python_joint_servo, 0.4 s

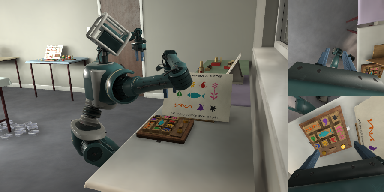R joints 114 61 -89 128 -66 100 127, 323 -222 208, 0 0 -100, 84 54 0, 110. L joints 136 59 -109 86 -68 113 -134, 427 371 324, 0 0 -100, 31 -95 0, 42. Torso joints 261. Base. Camera -380 -1307 580, 42 86 -29, 89 -45 -4
right.servo_j([1.997, 1.063, -1.549, 2.234, -1.158, 1.751, 2.217])
right.gripper.move(0.110)
left.servo_j([2.380, 1.027, -1.897, 1.508, -1.180, 1.965, -2.333])
left.gripper.move(0.042)
torso.move(0.261)
base.move(0.000, 0.000, 0.000)

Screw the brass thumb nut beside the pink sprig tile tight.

right.servo_j([1.999, 1.062, -1.546, 2.234, -1.150, 1.753, 2.219])
